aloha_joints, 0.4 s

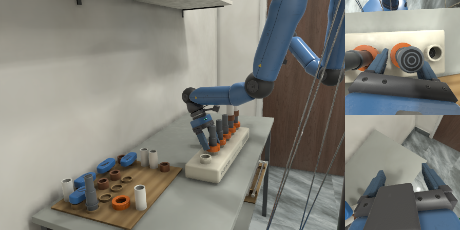R joints 24 -3 131 0 -83 0, 488 -398 370, 65 -29 -71, -40 -91 0, 94. L joints 4 10 73 1 -111 3, 387 230 105, -46 -5 -89, -12 99 0, 69. Torso joints 824. Base. Camera -313 1080 542, 71 -65 -27, -68 -73 -5
[0.063, 0.174, 1.278, 0.026, -1.930, 0.057, 0.73, 0.420, -0.059, 2.285, 0.003, -1.441, -0.004, 1.00, 0.824, 0.000, 0.000, 0.000]

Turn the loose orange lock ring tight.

[0.110, 0.162, 1.295, 0.088, -1.919, 0.185, 0.75, 0.419, -0.060, 2.287, 0.002, -1.442, -0.003, 1.00, 0.824, 0.000, 0.000, 0.000]
